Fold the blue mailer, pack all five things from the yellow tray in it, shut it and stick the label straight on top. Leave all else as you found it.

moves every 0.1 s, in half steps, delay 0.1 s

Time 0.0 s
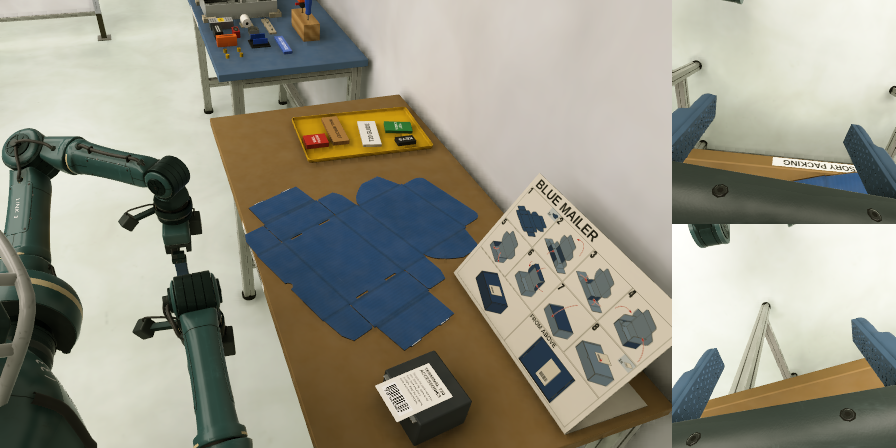C541 R459696372500600501478499598110e476664303 L433697442501600501477499597110e361650466

hold
R500498500 L500498500
R500490500e500490500 L500490500e500490500
R500478500e500478500 L500478500e500478500
R500468500e500468500 L500468500e500468500
R500460500e500460500 L500460500e500460500
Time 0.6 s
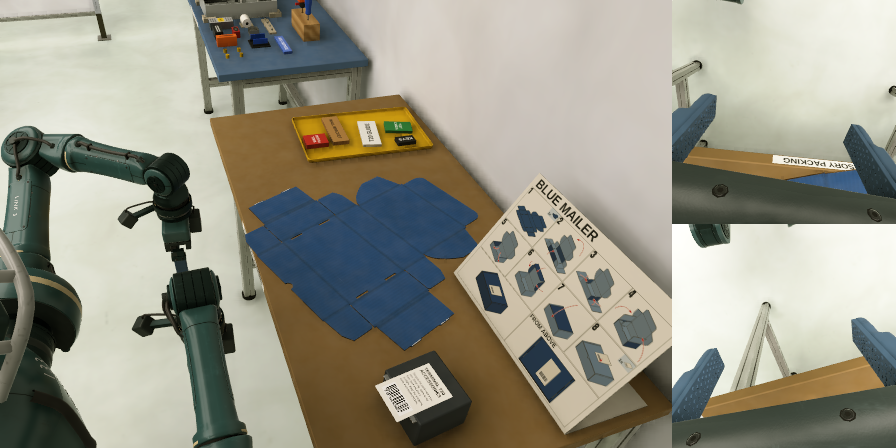C541 R459693372500600501478499598110e476660303 L433693442501600501477499597110e361646466

R500452500e500454500 L500452500e500454500
R500444500e498448501 L500444500e500448497
R500448500e498452501 L500448500e500452497
R500456500e500458500 L500456500e500458500
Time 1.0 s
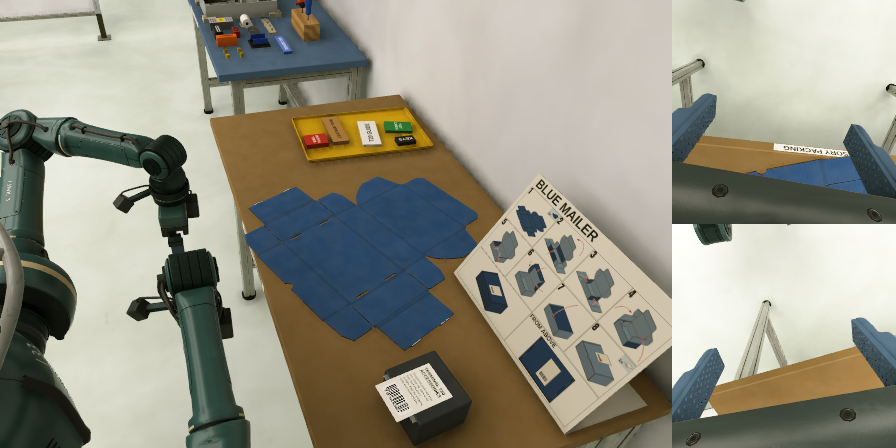C541 R459682372500600501478499598110e475650303 L433683442501600501477500597110e361636465

R500460500e500458500 L500460500e500458500
R500456500e500456500 L500456500e500456500
R500458500e500458500 L500458500e500458500
R500458500e500458500 L500458500e500458500
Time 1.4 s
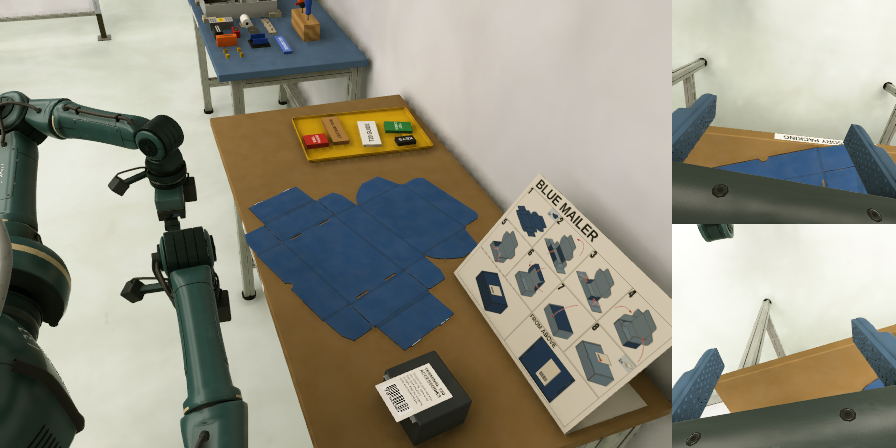C541 R459673372500600501478499598110e475641303 L433674442501600501477500597110e361627465

R500460500e500460500 L500460500e500458500
R500458500e500458500 L500458500e500458500
R500460500e500458500 L500460500e500458500
R500458500e500458500 L500458500e500458500
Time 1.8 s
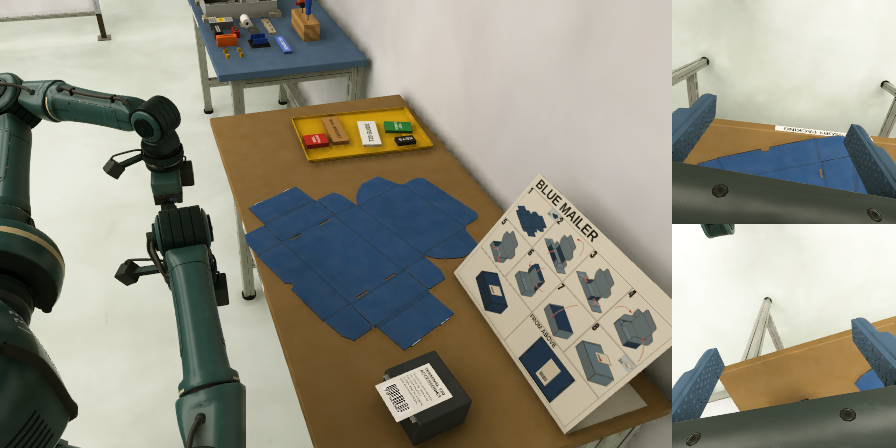C541 R459665372500600501478499598110e475632303 L433665442501600501477500597110e361618465

R500460500e500460500 L500460500e500460500
R500462500e500462500 L500462500e500462500
R500462500e500462500 L500462500e500462500
R500460500e500460500 L500460500e500460500
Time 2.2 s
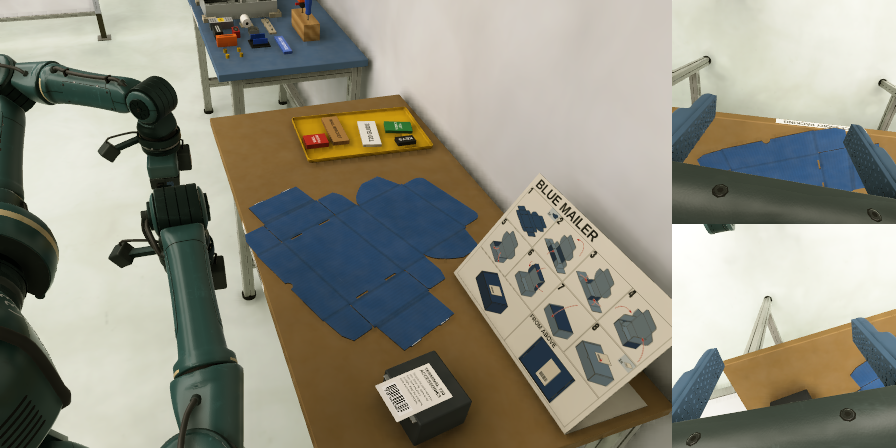C541 R459656372500600501478499598110e475624303 L433657442500600501477500597110e361610465

R500460500e500460500 L500460500e500460500
R500460500e500460500 L500460500e500460500
R500462500e500460500 L500462500e500460500
R500462500e500460500 L500462500e500460500
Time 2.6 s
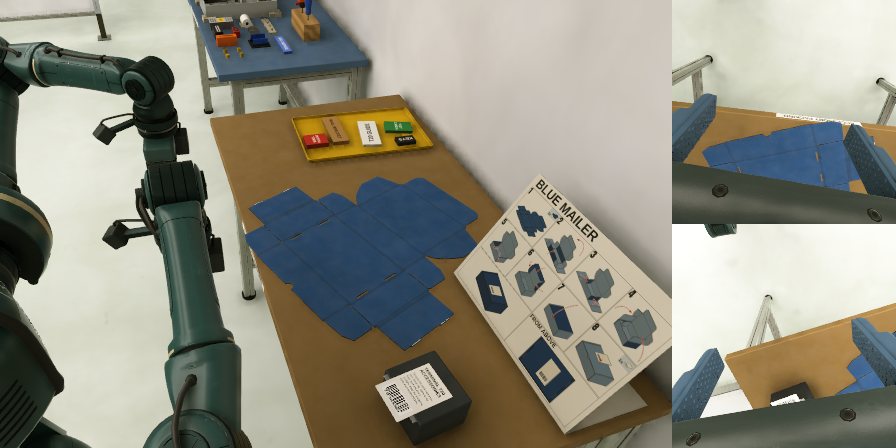C541 R459648372500600501478499598110e475616303 L433648442501600501477500597110e361601465

R500462500e502460499 L500462500e501462502
R500466500e502464499 L500466500e500464503
R500476500e502472499 L500476500e500470503
R500488500e502484499 L500486500e500482503
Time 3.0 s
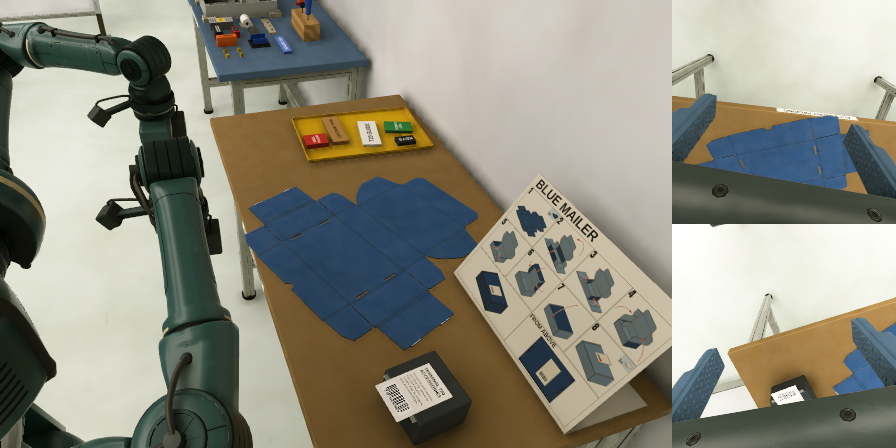C541 R459641372500600501478499598110e476608303 L433641442501600501477499597110e361594466

hold
hold
R500498500 L500500500
hold
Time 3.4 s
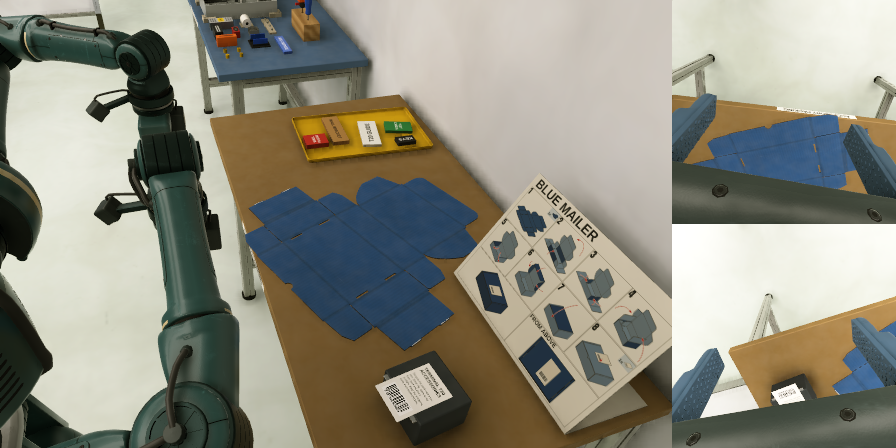C541 R459640372500600501478499598110e476608303 L433640442500600501477500597110e361593466

hold
hold
B500502499
B500505499
B500507498
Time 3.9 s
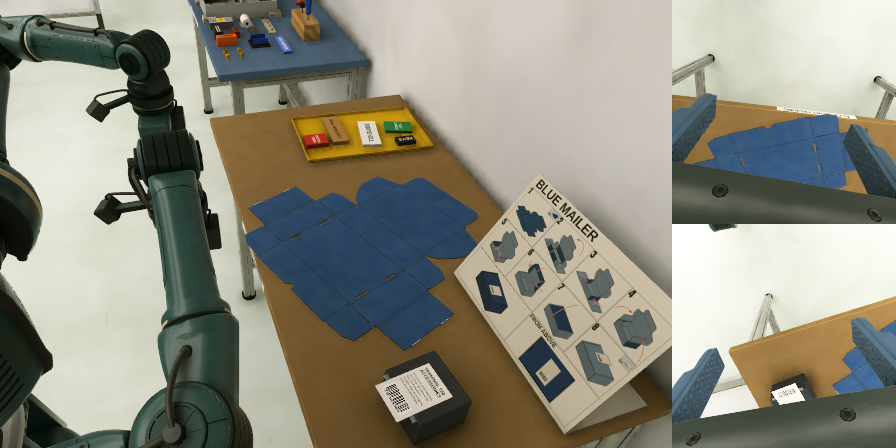C541 R459640372500600501478499598110e475607304 L433640442501600501477499597110e361593467

B500509498
B500512497
B500515496
B500517495
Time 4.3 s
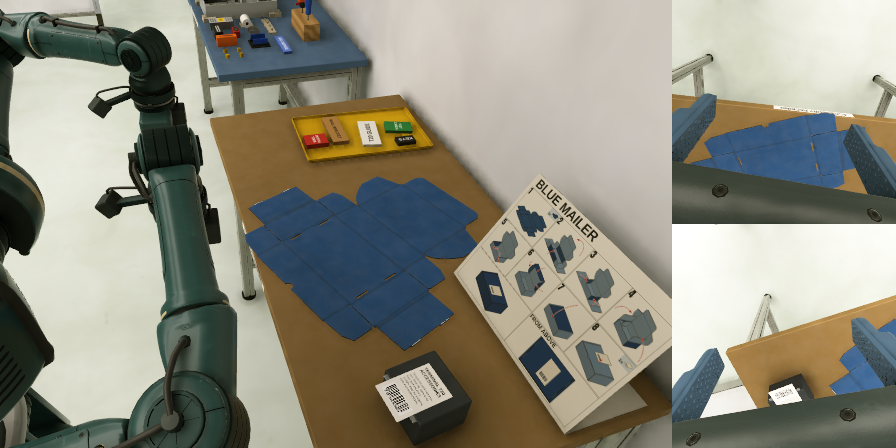C541 R458640376500600501479499598110e474607308 L433640446501600501478499598110e361593471

B500518495
B500520495
B500523494
B500525493
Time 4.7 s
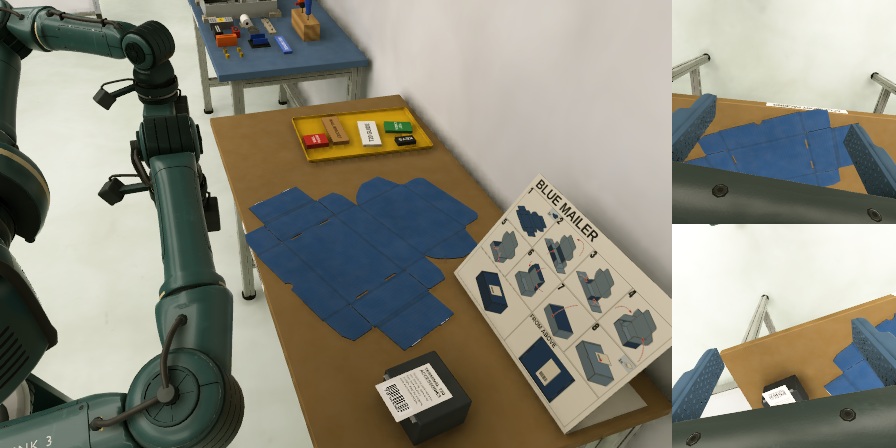C541 R457640383500600501480499598110e472607314 L432640453501600501479499598110e362593480

B500527492
B500528492
B500530492
B501532492
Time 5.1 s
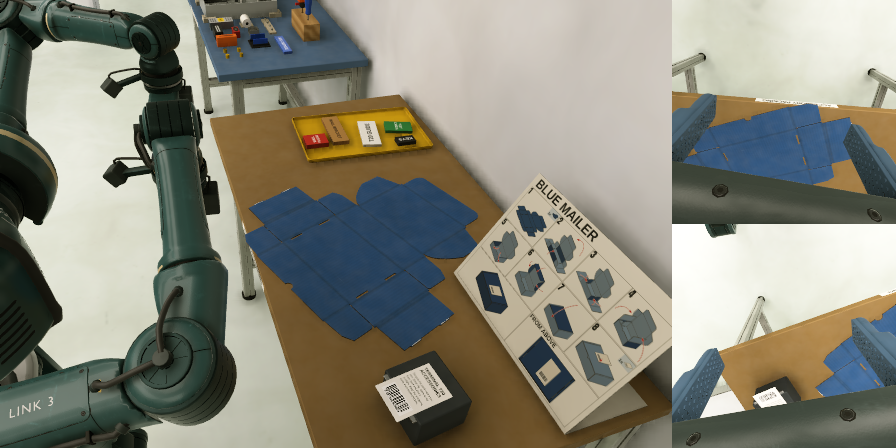C541 R455640392500600501482499598110e468607324 L432640463501600501482499598110e362593492

B501534491
B500535490
B500536490
B500537490
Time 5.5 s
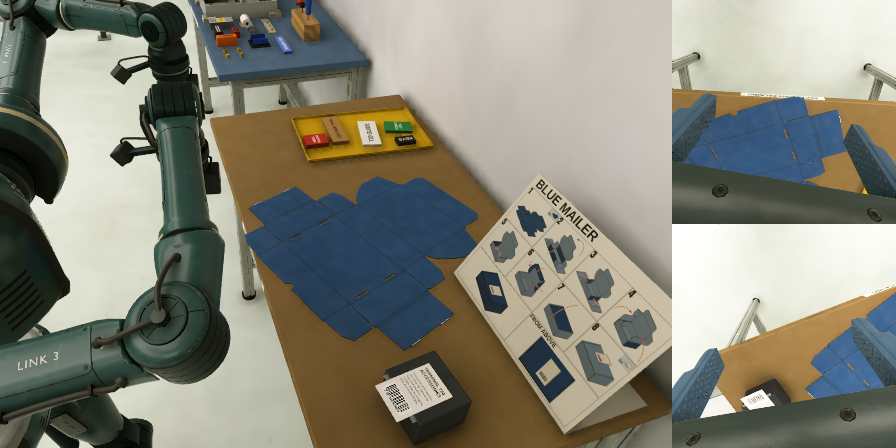C541 R454640404500600501485499599110e465607335 L433640476500600501484500599110e364593506

B500539490
B500540489
B501541489
B501541489
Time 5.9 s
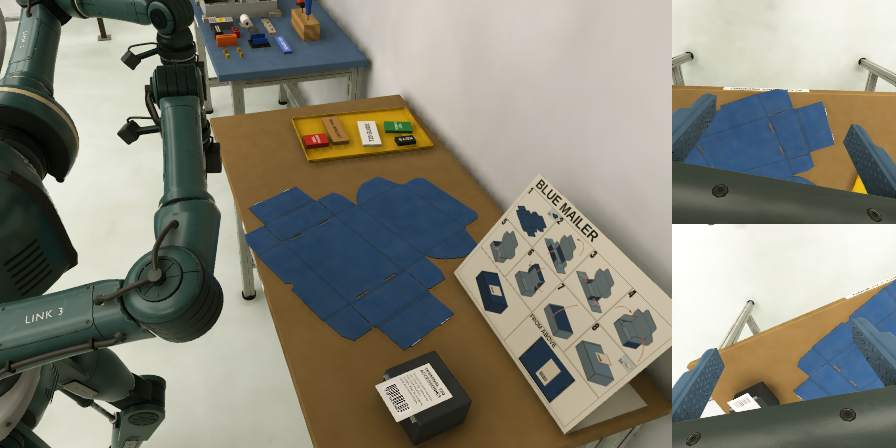C541 R452640418500600501488499599110e461607349 L433640490501600501487499599110e365593523

B500541489
B500542488
B500542488
B501542489
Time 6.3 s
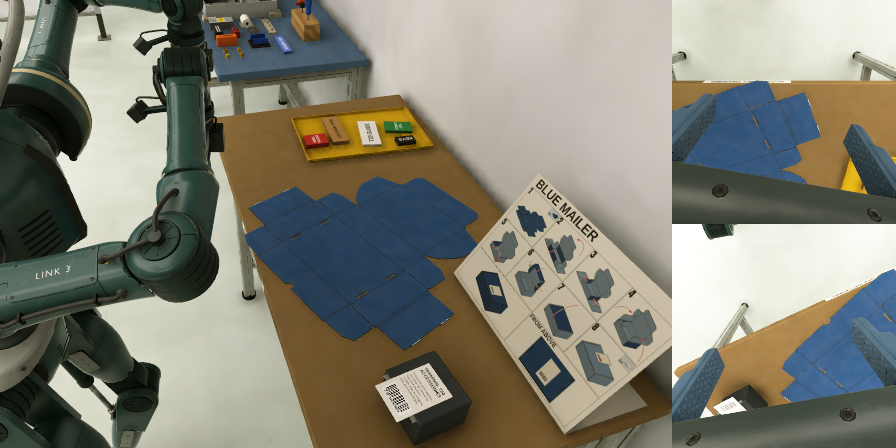C541 R451640432500600501491499600110e458607363 L435640505501600501491499600110e368593540

B501542489
B501542489
B500542489
R500500500 B500541489
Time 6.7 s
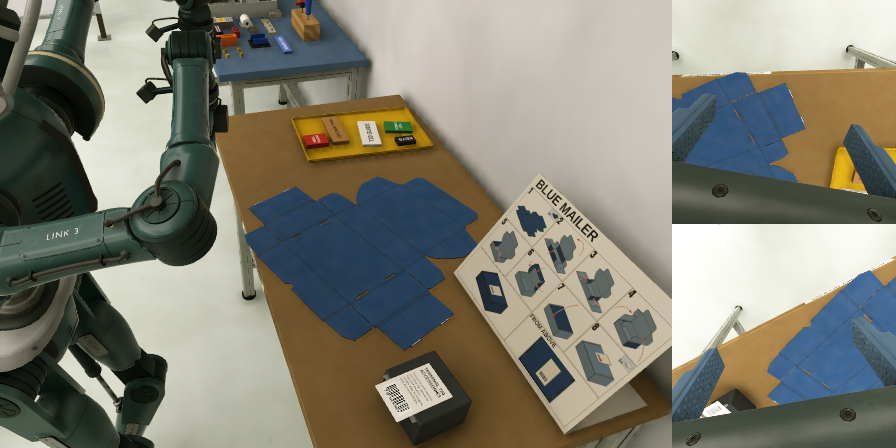C541 R450640447500600501495499600110e455607378 L437640520501600501494500600110e371593558

B500540489
B500539489
B500539489
B501538490
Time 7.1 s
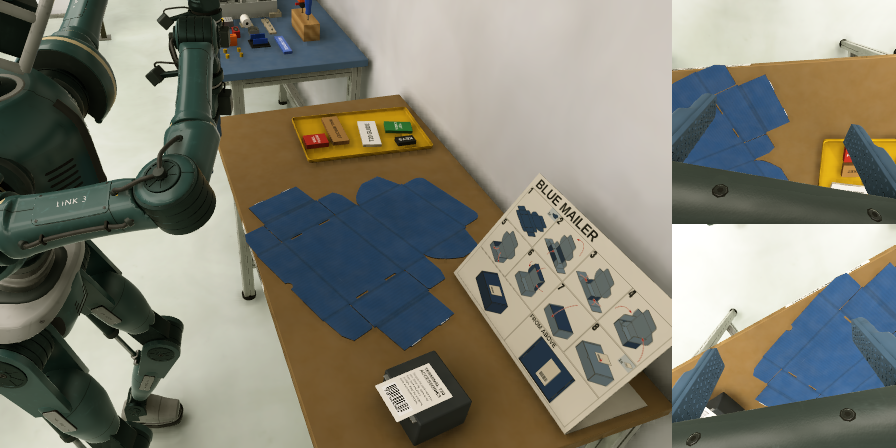C541 R450640461500600501498499600110e453607391 L439640534501600501497500600110e374593574

B501537490
B500535490
B500534491
B500533491
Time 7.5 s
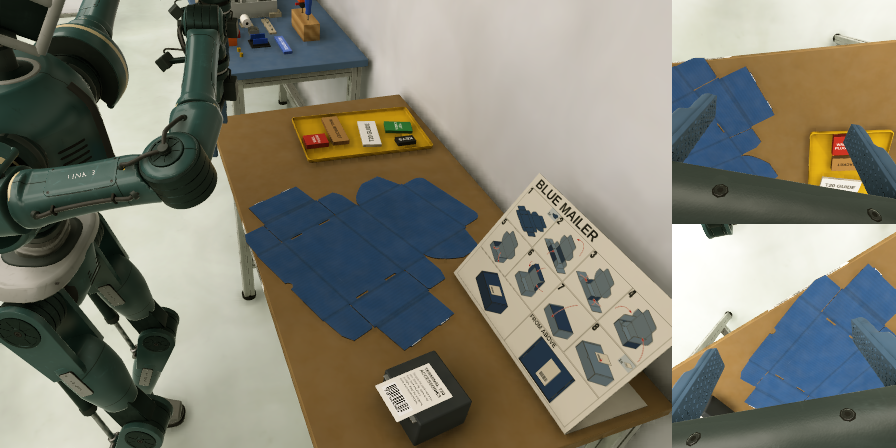C541 R451640473500600501501499600110e451607403 L441640547501600500500500600110e378593588

B500532492
B500529492
B500527493
B500525493
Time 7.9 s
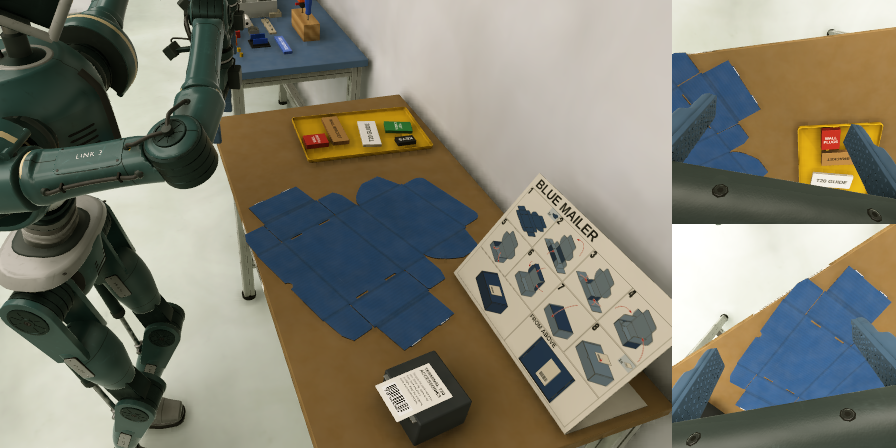C541 R451640484500600501503499600110e450607414 L443640559501600500502500600110e381593601

B500523493
B500522494
B500519495
B500517496
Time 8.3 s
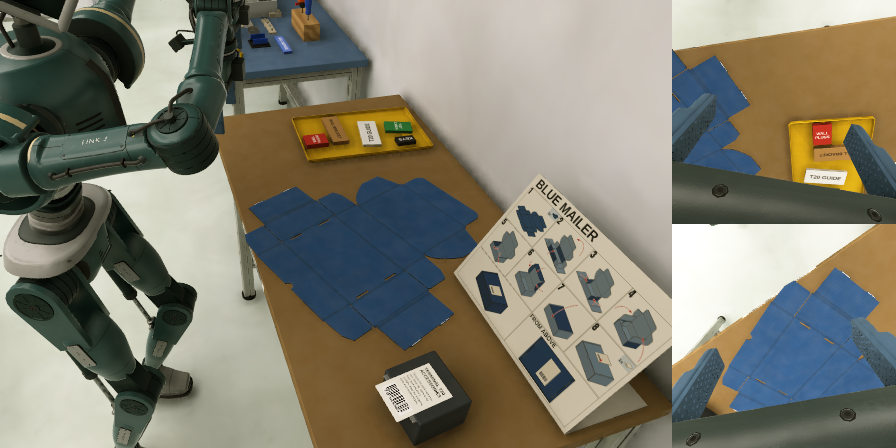C541 R451640492500600501505499600110e449607422 L445640567501600500504500600110e383593609

B501515496
B500513496
B500510497
B500507498
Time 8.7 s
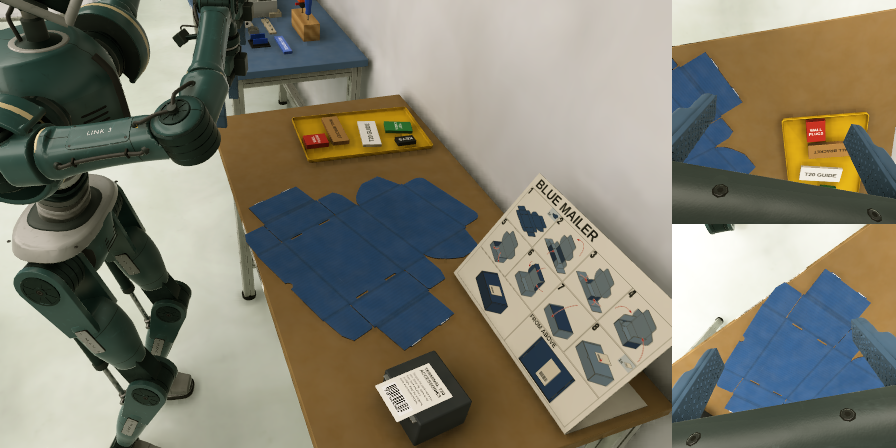C541 R452640497500600501506499600110e449607426 L447640572501600500505500600110e385593615

B500505499
hold
hold
hold
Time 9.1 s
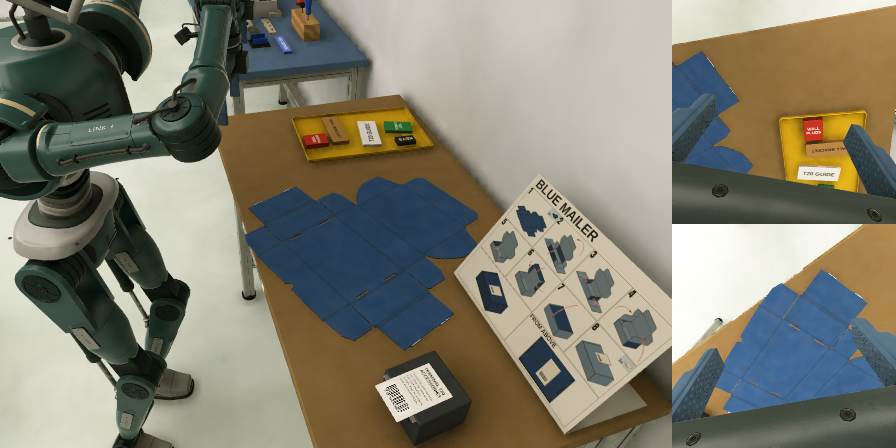C541 R452640499500600501506499600110e449607427 L447640573501600500506500600110e385593616

hold
hold
hold
hold
L504500499499500498500
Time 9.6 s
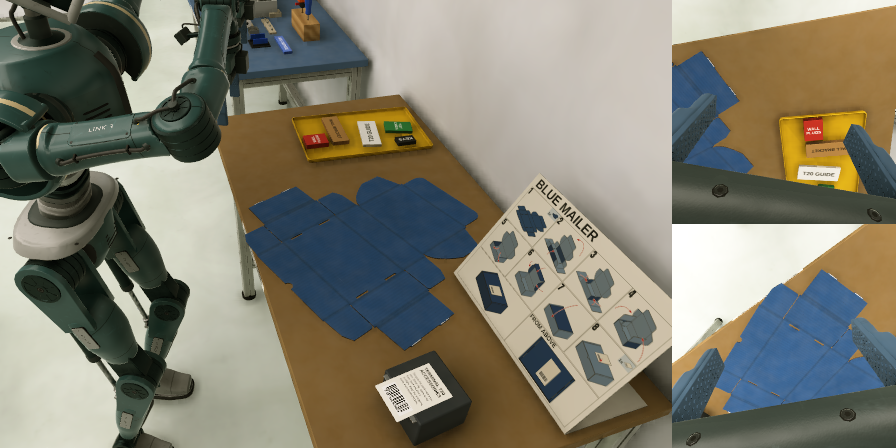C541 R452640499500600501506499600110e449607427 L447640573501600500506500600110e385593616

L510502500499500496500
L517506500498500491500
L524508502497500490500e500504503
L531508502497502485500e498504501
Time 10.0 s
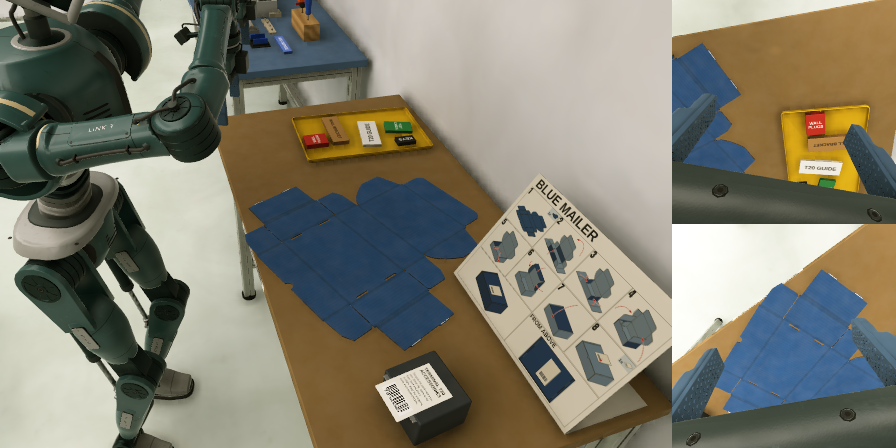C541 R452640499500600501506499600110e449607427 L450641573506600499506501600110e385594616

L538508502497502482500e500506503
L546510501496502478500e501512504
L552510504497504475500e501510504
L558508504496506471500e496512505
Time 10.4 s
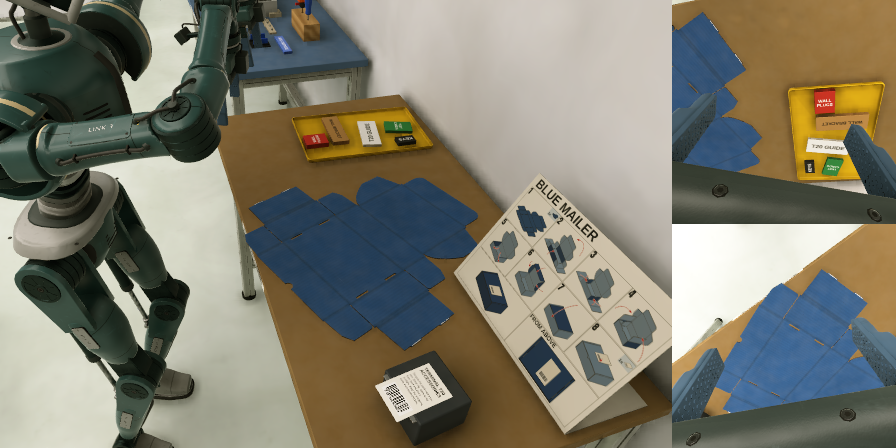C541 R452640499500600501506499600110e449607427 L459643574520598496508502600110e385596617

L564506503496506468500e499512506
L570502503497506465500e502516506
L572500504497508462500e502518506
L575498504498512460500e500520507
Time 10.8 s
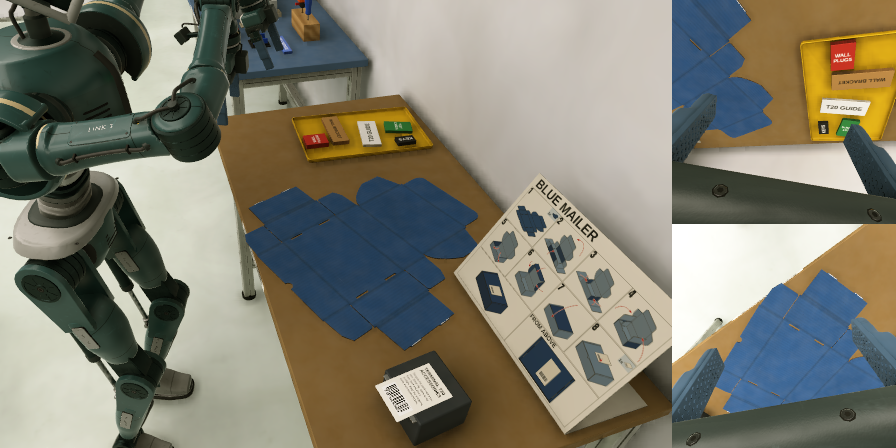C541 R452640499500600501506499600110e449607427 L473644574543590493514502599110e386598618

L574492503499514458500e500520507
L573486501500516456500e502522506
L569482496502518452500e498522507
L567478493503520450500e500522507
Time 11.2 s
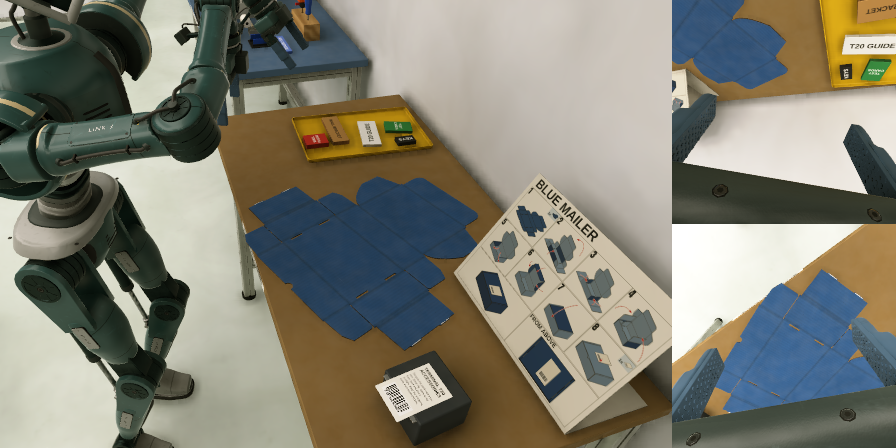C541 R452640499500600501506499600110e449607427 L489641575567573486525496597110e386602619

L562474487505524449500e500522507
L553472481506528448500e502526506
L543470474508530447500e502528506
L531468465508534447500e500526507
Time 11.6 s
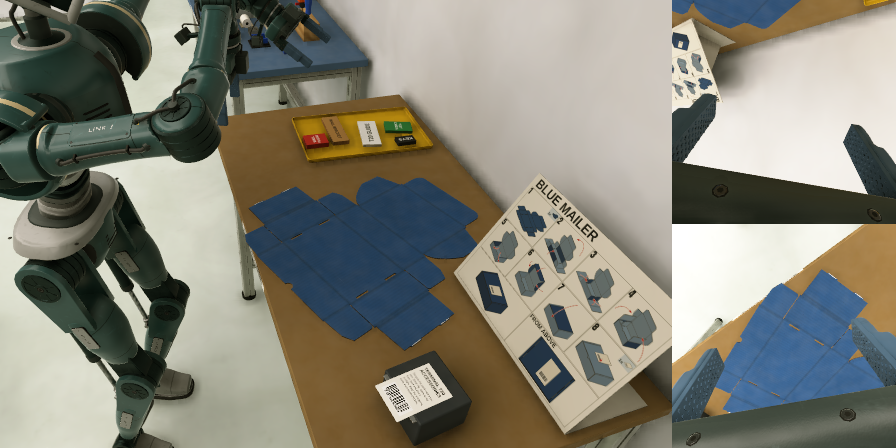C541 R452640499500600501506499600110e449607427 L500636571585545474538479590110e386607620

L520468460510536446500e500528507
L511468464513536443500
L508470474517532443500
L509474481520526446500
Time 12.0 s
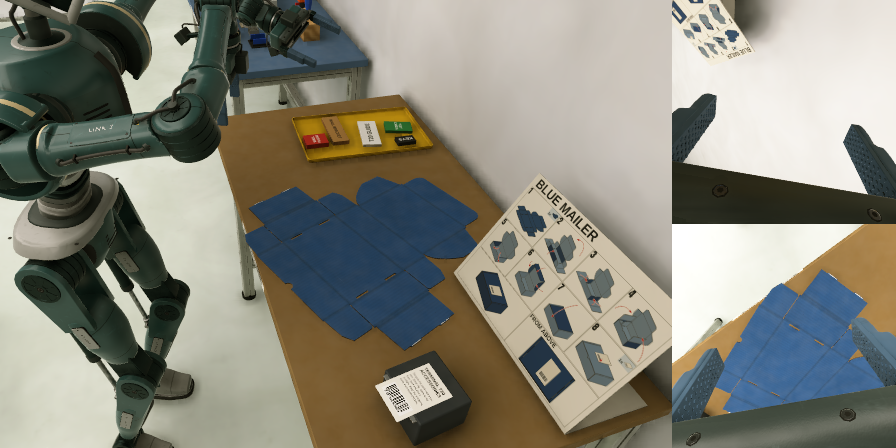C541 R452640499500600501506499600110e449607427 L503629564588514454546453575110e387615622

L509482478523522451500
Re500500500 L506492471524520452500e522574499
L502502462526522454500e524584495
L498514450528524457500
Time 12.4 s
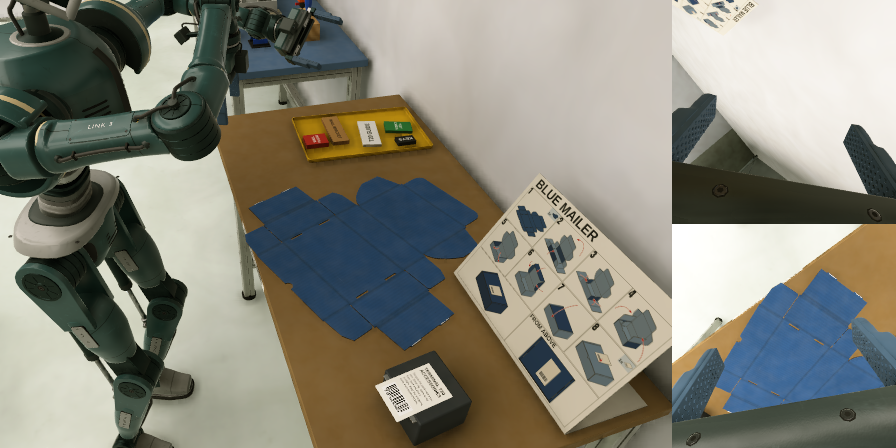C541 R452640498500600501506499600110e449608427 L504628558581493441536427558110e391630622

L494518442532526459500
L489530428535528459500e540562480
L488540419536530461500e542564476
L488550417537530463500e547556473
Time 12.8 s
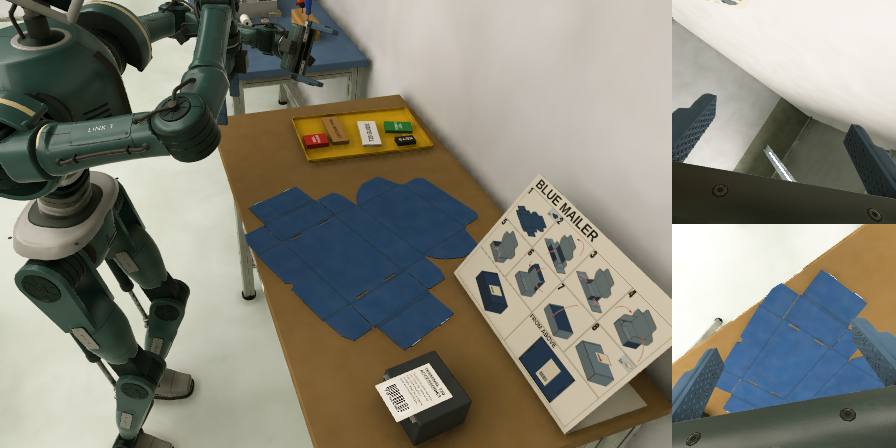C541 R452640499500600501506499600110e449607427 L502633544564489424521407532110e399643618

L486556413540532463500e550548470
L482562411541532465500e551542468
L481570410543532468500e551538465
L483572413545532470500e552532462
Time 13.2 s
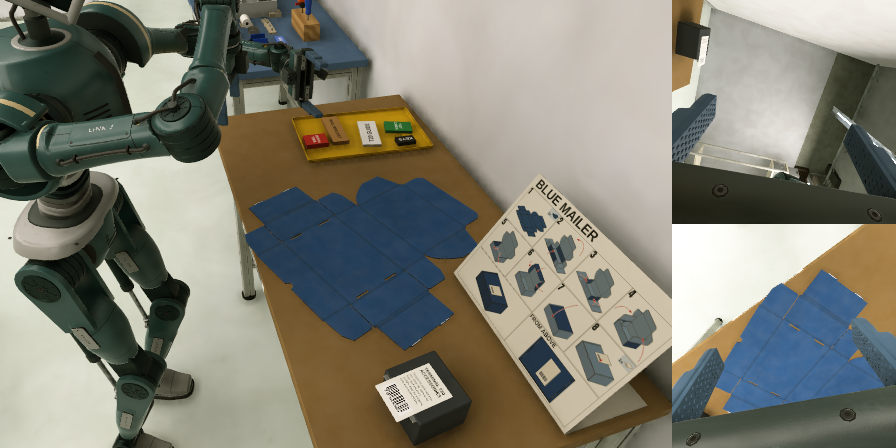C541 R452640499500600501506499600110e449608427 L499646526543500410500400500110e410653611

L485576416546532468500e555524460
L487578422547530470500e554520458
L489576431547528473500e551518458
L492574439547526473500e550514456
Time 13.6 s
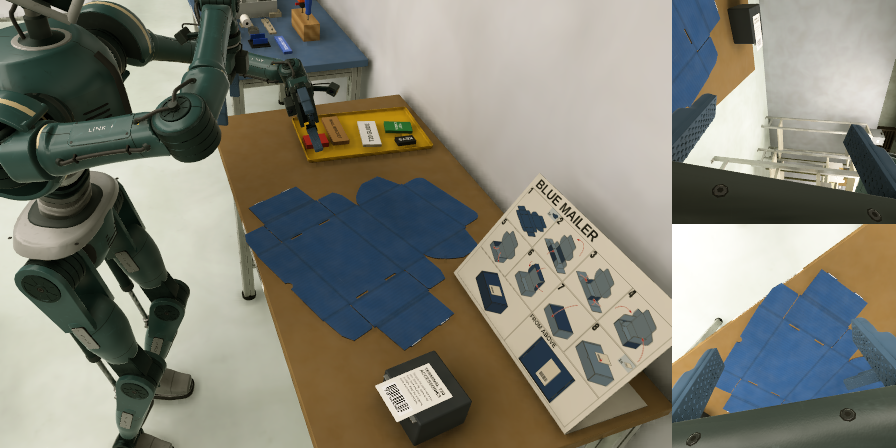C541 R452640499500600501506499600110e449608427 L496662509525524406476408470110e421658602

L497572445547526473500e548508454
L503568453547524473500e548502454
L506562461545522474500e544500455
L509558466545520474500e542498456
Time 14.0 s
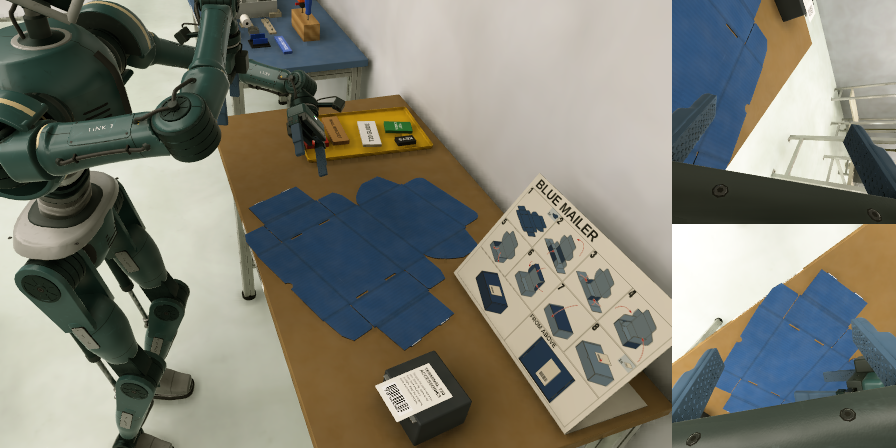C541 R452640499500600501506499600110e449607427 L496677499516551415452429449110e431659593

L513550473544518475500e540496456
L516542478542516476500e535494459
L520534483538514477500e532492462
L522528489536512478500e528492464
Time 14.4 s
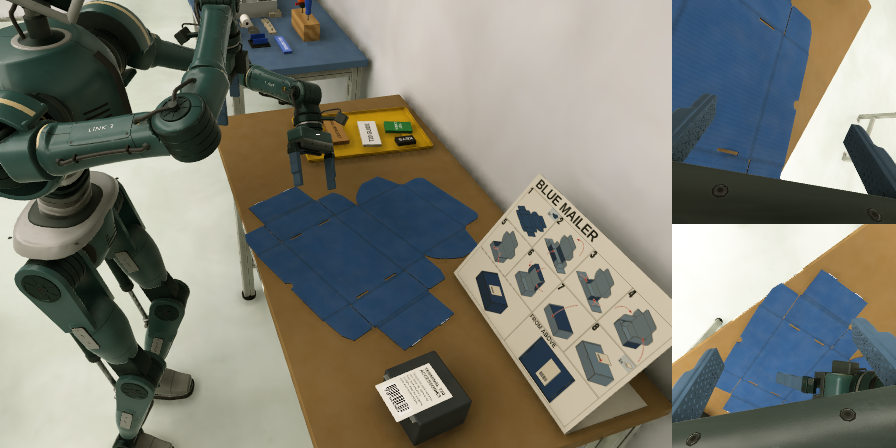C541 R452640499500600501506499600110e449607427 L500687494517573434434459437110e438658584

L521522492535510479500e525492467
L522516493530508480500e522490469
L522510493526506481500e520490473
L519508496525504484500e517490475
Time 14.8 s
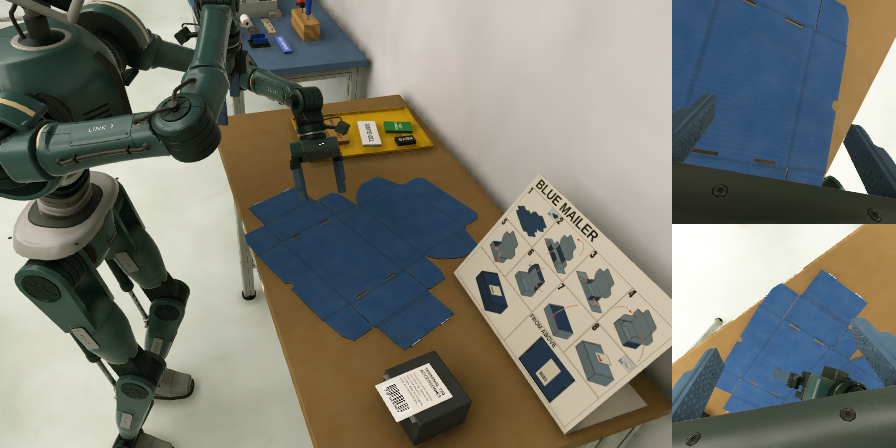C541 R452640499500600501506499600110e449607427 L504690492524582448426480435110e443656577

L519504499522504486500e515492477
L516502498518504487500
L513500498514502489500
L510500500510502493500
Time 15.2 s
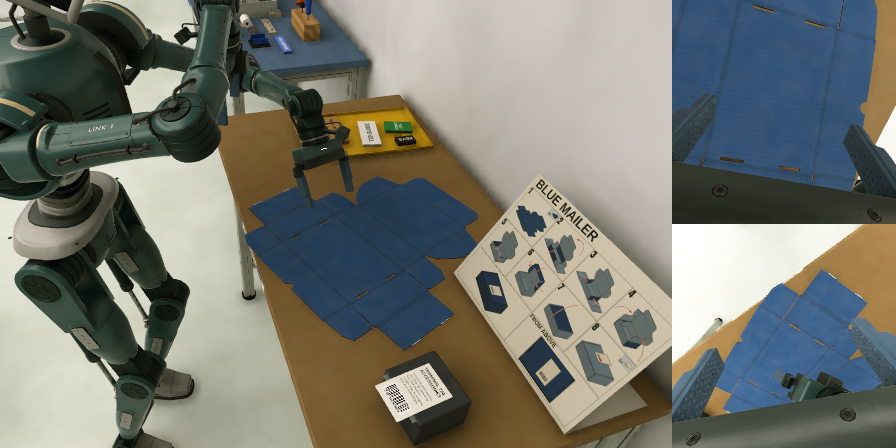C541 R452640499500600501506499600110e449607427 L508690492530586459424496435110e446654573

L507500500506502495500
hold
L500500500502500499500
L500500500
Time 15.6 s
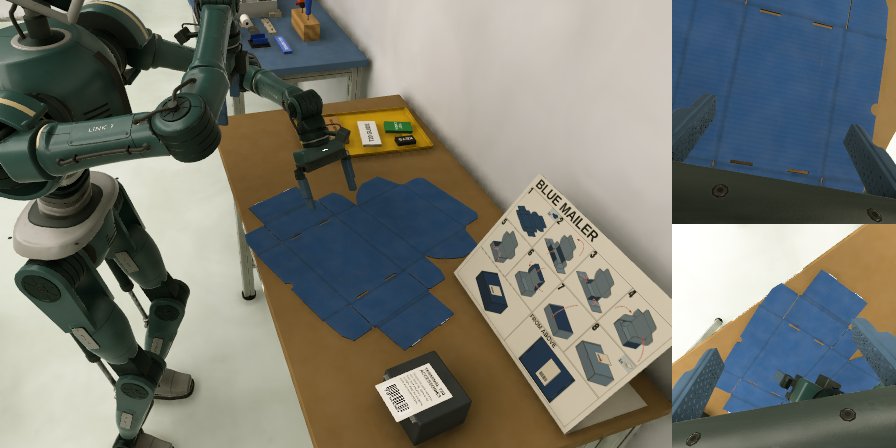C541 R452640499500600501506499600110e449607427 L509690492532586461423500436110e447654572

hold
hold
R500532470510512497460e495504439 L513544498500488500470
R503566440522526493460e489526384 L528588494500476500500
R503584420528532491460 L532614489501472502500
